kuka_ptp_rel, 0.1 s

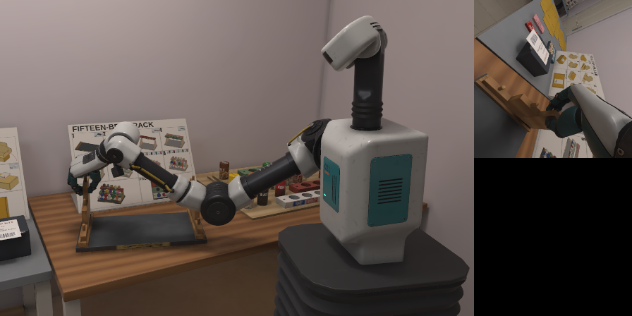R joints 54 13 76 -8 -81 -21, 661 -415 134, 7 -48 -87, 100 5 5, 9, tips 15 34 124, 24 58 125, 6 57 125, -10 43 56, -22 42 51. Torso joints 290. Base. Camera 521 886 612, -22 -93 -28, -97 22 4

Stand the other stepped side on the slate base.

PTP_REL {A1 0.12, A2 0.42, A3 -0.28, A4 0.94, A5 -0.18, A6 0.27}
GRIP(0.0)
